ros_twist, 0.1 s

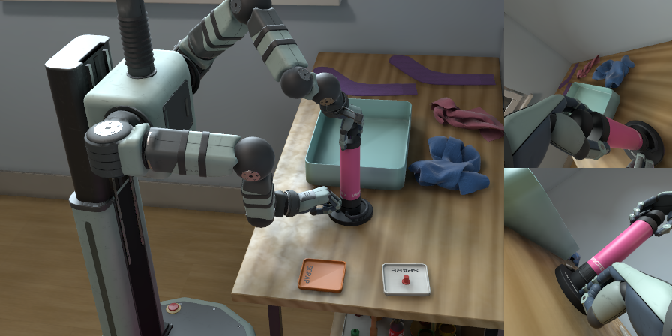R 472 103 17, 55 32 -77, 67 38 64, 0, tips 18 37 67, 14 44 106, 5 37 62, -9 34 56. L 506 128 215, 0 0 -100, -28 -96 0, 48, tips 12 -7 105, 18 -68 105, 3 -67 106, -11 -59 102. Base. Camera 831 -1401 1158, -30 79 -54, 95 31 -7

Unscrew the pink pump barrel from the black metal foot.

right_twist: {linear: {x: 0.000, y: 0.000, z: 0.000}, angular: {x: 0.00, y: 0.00, z: 0.00}}
right_gripper: {position: 0.000}
right_thumb: {thumb_x: 0.000, thumb_y: 0.000, thumb_z: 0.000}
right_index: {index_x: 0.000, index_y: 0.000, index_z: 0.000}
right_middle: {middle_x: 0.000, middle_y: 0.000, middle_z: 0.000}
right_ring: {ring_x: 0.000, ring_y: 0.000, ring_z: 0.000}
left_twist: {linear: {x: 0.001, y: -0.005, z: -0.002}, angular: {x: 0.02, y: -0.07, z: -0.88}}
left_gripper: {position: 0.049}
left_thumb: {thumb_x: -0.005, thumb_y: 0.011, thumb_z: 0.000}
left_index: {index_x: 0.002, index_y: -0.022, index_z: 0.001}
left_middle: {middle_x: -0.001, middle_y: -0.020, middle_z: 0.002}
left_ring: {ring_x: 0.000, ring_y: 0.000, ring_z: 0.000}
cmd_vel: {linear: {x: 0.000, y: 0.000}, angular: {z: 0.00}}
